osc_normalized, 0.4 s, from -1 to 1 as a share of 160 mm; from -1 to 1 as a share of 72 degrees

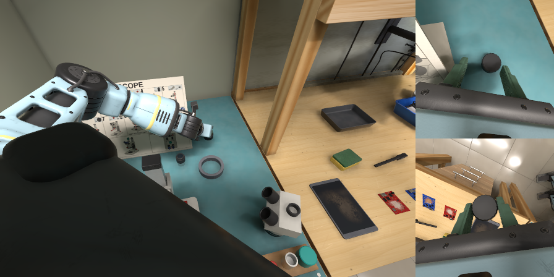R 483 -415 192, 14 -4 -99, -98 11 -15, 44. L 599 398 61, 64 21 -74, 32 -95 0, 62. Base. Head 34 47. Camera 122 45 647, 56 39 -73, 56 -83 0

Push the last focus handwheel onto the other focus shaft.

[0.000, 0.000, 0.000, 0.000, 0.000, 0.000, 0.35, 0.043, -0.091, -0.086, 0.001, 0.001, 0.009, -0.12, 0.000, 0.000, 0.000, 0.000, 0.000]
